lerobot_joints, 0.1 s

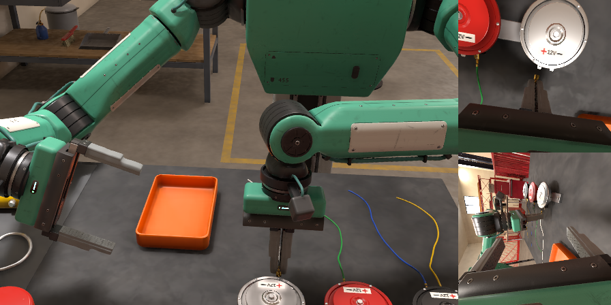R joints 38 44 -14 83 -64 93 -172, 616 -309 998, 0 94 -35, 28 -33 -90, 110. L joints 81 6 -87 86 -108 89 -101, 588 -88 889, 14 -1 -99, -1 -100 1, 2. Torso joints 595. Camera 1136 -127 1399, -86 -6 -51, -7 100 1
{"right_j1.pos": 38.4, "right_j2.pos": 43.7, "right_j3.pos": -14.0, "right_j4.pos": 83.3, "right_j5.pos": -63.6, "right_j6.pos": 92.8, "right_j7.pos": -172.4, "right_grip.pos": 100, "left_j1.pos": 80.7, "left_j2.pos": 6.5, "left_j3.pos": -86.9, "left_j4.pos": 86.0, "left_j5.pos": -107.5, "left_j6.pos": 89.2, "left_j7.pos": -101.2, "left_grip.pos": 2, "t1.pos": 595.3}

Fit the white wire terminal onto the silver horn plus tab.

{"right_j1.pos": 38.4, "right_j2.pos": 43.7, "right_j3.pos": -14.0, "right_j4.pos": 83.3, "right_j5.pos": -63.6, "right_j6.pos": 92.8, "right_j7.pos": -172.3, "right_grip.pos": 100, "left_j1.pos": 80.9, "left_j2.pos": 6.1, "left_j3.pos": -87.2, "left_j4.pos": 85.3, "left_j5.pos": -107.5, "left_j6.pos": 89.5, "left_j7.pos": -101.4, "left_grip.pos": 0, "t1.pos": 595.3}
